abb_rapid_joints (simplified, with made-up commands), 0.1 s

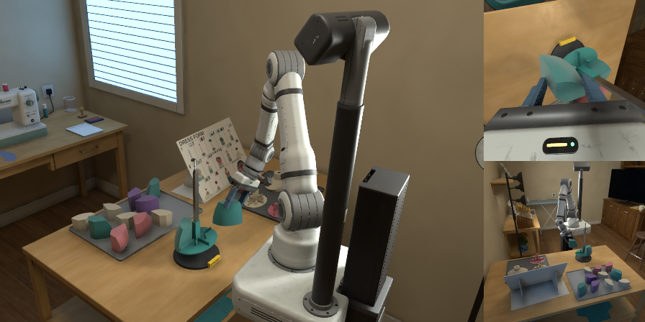R joints 44 26 133 48 41 105, 381 -163 187, 24 45 -86, 15 86 49, 64. Torso joints 599. Base. Camera -305 964 977, 46 -78 -42, -86 -52 4
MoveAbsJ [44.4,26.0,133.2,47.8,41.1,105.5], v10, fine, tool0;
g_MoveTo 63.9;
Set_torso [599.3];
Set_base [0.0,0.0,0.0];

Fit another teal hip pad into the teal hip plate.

MoveAbsJ [37.2,23.8,139.7,51.1,37.6,101.0], v400, fine, tool0;
g_MoveTo 57.5;
Set_base [-0.2,0.0,0.0];
